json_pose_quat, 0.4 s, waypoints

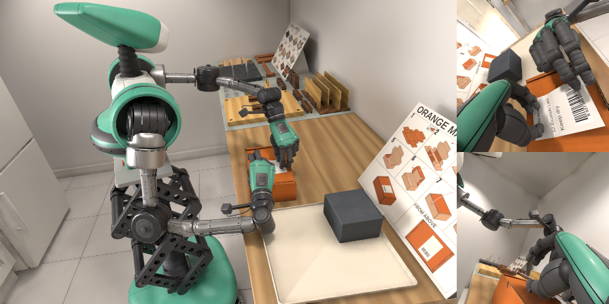R 312 -261 992, 23 91 -34, 29 27 92, 26, tips 5 25 124, 23 66 125, 7 66 125, -10 40 66, -21 39 60. L 415 -264 969, 0 2 -100, 1 100 2, 23, tips 15 -28 124, 24 -66 126, 6 -66 126, -10 -40 66, -22 -39 60. Base. Camera 34 -992 1549, 23 81 -54, 93 -34 -12
{"right": {"position": [0.312, -0.261, 0.992], "rotation": [0.009, 0.186, 0.798, 0.573], "gripper": 0.026, "thumb": [0.005, 0.025, 0.124], "index": [0.023, 0.066, 0.125], "middle": [0.007, 0.066, 0.125], "ring": [-0.010, 0.040, 0.066], "little": [-0.021, 0.039, 0.060]}, "left": {"position": [0.415, -0.264, 0.969], "rotation": [0.001, 0.005, 1.000, 0.011], "gripper": 0.023, "thumb": [0.015, -0.028, 0.124], "index": [0.024, -0.066, 0.126], "middle": [0.006, -0.066, 0.126], "ring": [-0.010, -0.040, 0.066], "little": [-0.022, -0.039, 0.060]}, "base": [0.000, 0.000, 0.000]}

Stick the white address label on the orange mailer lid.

{"right": {"position": [0.287, -0.263, 1.007], "rotation": [0.006, 0.186, 0.797, 0.574], "gripper": 0.023, "thumb": [0.016, 0.028, 0.125]}, "left": {"position": [0.417, -0.262, 0.959], "rotation": [0.001, 0.003, 1.000, 0.022], "gripper": 0.029, "index": [0.024, -0.072, 0.126], "middle": [0.006, -0.071, 0.128], "little": [-0.021, -0.039, 0.060]}}
